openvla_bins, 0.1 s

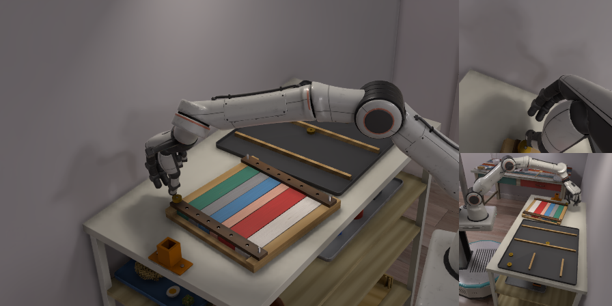R -163 84 1805, 4 83 56, -56 -44 70, 28, tips 18 44 175, 34 93 178, 9 93 178, -14 57 94, -30 55 85. Base. Camera 1132, -4 -83 -55

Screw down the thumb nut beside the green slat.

131 127 129 128 128 128 67 128 128 128 128 128 128 128 128 128 128 128 128 128 128 128 128 128 128
